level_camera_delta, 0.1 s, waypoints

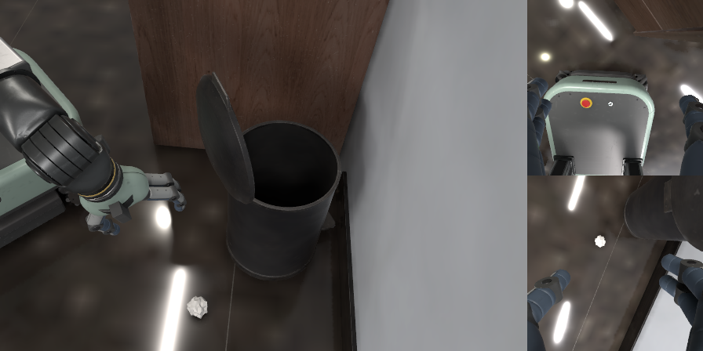R -142 634 388, 20 94 27, 88 -29 37, 91, tips 0 -55 146, 12 54 147, -12 54 147. L -371 544 985, 0 100 0, 66 0 -75, 126, tips 0 75 145, 12 -74 147, -12 -74 147. Camera 1136, 6 80 60, 100 -7 0

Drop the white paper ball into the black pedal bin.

R510520500491492498501t500500499i500500500m500500500 L500500500
